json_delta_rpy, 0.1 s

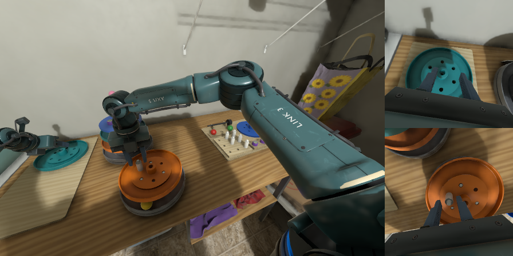R 481 28 125, 0 1 -100, 0 -100 -1, 36. L 758 372 79, 70 -10 -71, -14 -99 0, 52. Base. Camera 113 -33 463, 78 -31 -54, -37 -93 0

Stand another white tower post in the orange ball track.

{"right": {"position": {"x": 0.4, "y": -12.7, "z": 13.0}}}
